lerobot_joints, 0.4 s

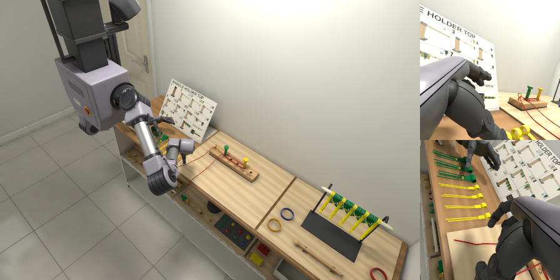R joints -49 58 139 39 -39 -7, 256 -297 930, 0 0 -100, 70 71 0, 39, tips 15 10 116, 24 83 117, 5 43 74, -11 40 66, -27 37 60. L joints -13 -5 97 89 -58 -44, 378 -13 897, 3 -93 -36, -86 15 -48, 96, tips 15 12 123, 26 -105 124, 5 -106 125, -16 -106 122, -40 -102 103. Torso joints 548. Base. Camera -446 -991 2012, 58 43 -69, 65 -76 7
{"right_j1.pos": -49.3, "right_j2.pos": 57.7, "right_j3.pos": 138.8, "right_j4.pos": 39.0, "right_j5.pos": -39.4, "right_j6.pos": -7.2, "right_grip.pos": 40, "right_thumb_x.pos": 15.3, "right_thumb_y.pos": 9.6, "right_thumb_z.pos": 115.6, "right_index_x.pos": 24.0, "right_index_y.pos": 83.5, "right_index_z.pos": 117.4, "right_middle_x.pos": 5.0, "right_middle_y.pos": 43.4, "right_middle_z.pos": 74.3, "right_ring_x.pos": -11.3, "right_ring_y.pos": 40.1, "right_ring_z.pos": 66.3, "right_little_x.pos": -27.0, "right_little_y.pos": 37.5, "right_little_z.pos": 59.5, "left_j1.pos": -13.1, "left_j2.pos": -5.0, "left_j3.pos": 97.1, "left_j4.pos": 89.2, "left_j5.pos": -57.8, "left_j6.pos": -44.2, "left_grip.pos": 100, "left_thumb_x.pos": 15.0, "left_thumb_y.pos": 12.0, "left_thumb_z.pos": 123.1, "left_index_x.pos": 25.9, "left_index_y.pos": -105.4, "left_index_z.pos": 124.4, "left_middle_x.pos": 5.0, "left_middle_y.pos": -106.2, "left_middle_z.pos": 125.3, "left_ring_x.pos": -16.1, "left_ring_y.pos": -106.3, "left_ring_z.pos": 121.7, "left_little_x.pos": -39.7, "left_little_y.pos": -102.0, "left_little_z.pos": 103.2, "t1.pos": 547.9, "forward.pos": 0.0, "left.pos": 0.0, "turn_left.pos": 0.0}

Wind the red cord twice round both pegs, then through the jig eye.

{"done": true}
